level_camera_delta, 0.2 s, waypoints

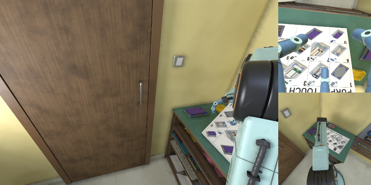R 435 350 394, -1 100 1, 20 0 98, 91, tips 0 -41 146, 52 30 146, -52 30 146. Base. Head -33 29. Camera 620, 0 48 88, 100 0 0

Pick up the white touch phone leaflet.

R553495489499529499501t500500500i501500500m499500500 B500500500
